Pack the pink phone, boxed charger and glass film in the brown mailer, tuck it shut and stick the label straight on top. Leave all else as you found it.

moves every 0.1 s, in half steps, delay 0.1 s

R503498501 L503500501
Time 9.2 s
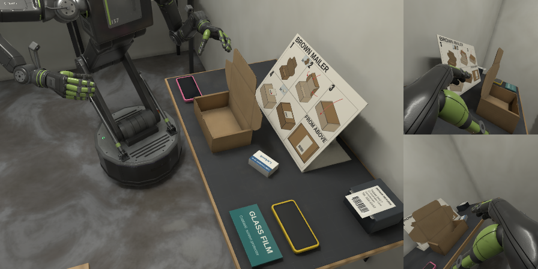C547 R406678481591528530538470413096t515488623i521606624m504606625r487607622l472604602e303636526 L513688549489541409415544530096t515512623i521394624m504394625r487393622l472396602e474730653

E490499
E465498
E432496
E404494
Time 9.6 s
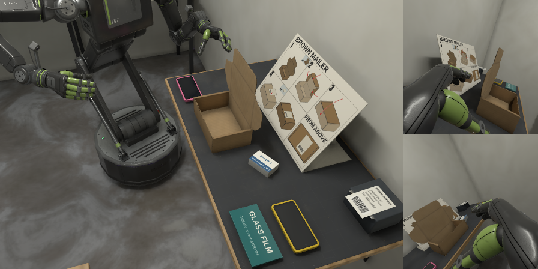C547 R406678481591528530538470413096t515488623i521606624m504606625r487607622l472604602e303637526 L513688549489541409415544530096t515512623i521394624m504394625r487393622l472396602e474730653

E390493
E397494
E422495
hold
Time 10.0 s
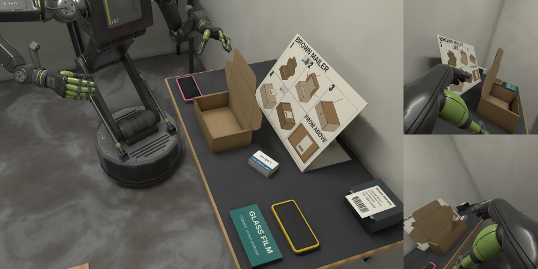C547 R406678481591528530538470413096t515488623i521606624m504606625r487607622l472604602e303637526 L513688549489541409415544530096t515512623i521394624m504394625r487393622l472396602e474730653

hold
hold
hold
hold
